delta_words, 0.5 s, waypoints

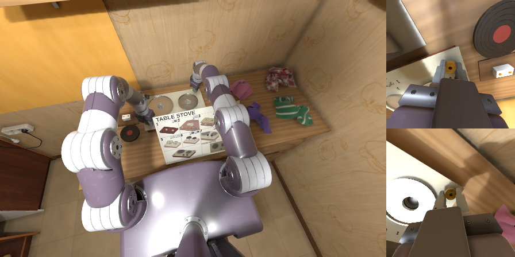R 21 750 705, -7 97 24, 55 -16 82, 27. L -260 756 444, 0 100 1, -95 0 31, 26. Base. Camera 831, 0 88 47, 100 0 0

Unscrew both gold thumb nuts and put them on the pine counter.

R right 0 ccw 3 tipright 1 open 15 L right 0 open 15 B500500500
